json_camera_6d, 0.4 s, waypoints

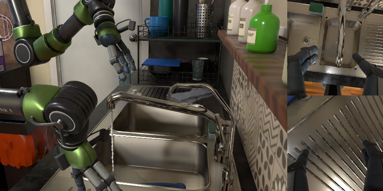R -101 223 627, 34 89 29, 68 -2 -74, 126, tips 0 -75 146, 12 74 147, -12 74 147. L -52 -72 835, 41 88 24, -14 32 -94, 84, tips 0 51 145, 12 -50 147, -12 -50 146. Camera 441, 0 -95 -30
{"right": {"position": [-0.101, 0.223, 0.627], "rotation": [0.653, -0.446, 0.612, 0.676, -0.021, -0.737], "gripper": 0.126, "thumb": [0.000, -0.075, 0.146], "index": [0.012, 0.074, 0.147], "middle": [-0.012, 0.074, 0.147]}, "left": {"position": [-0.052, -0.072, 0.835], "rotation": [0.901, -0.355, -0.251, -0.137, 0.316, -0.939], "gripper": 0.084, "thumb": [0.000, 0.051, 0.145], "index": [0.012, -0.050, 0.147], "middle": [-0.012, -0.050, 0.146]}}

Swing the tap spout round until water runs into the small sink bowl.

{"done": true}
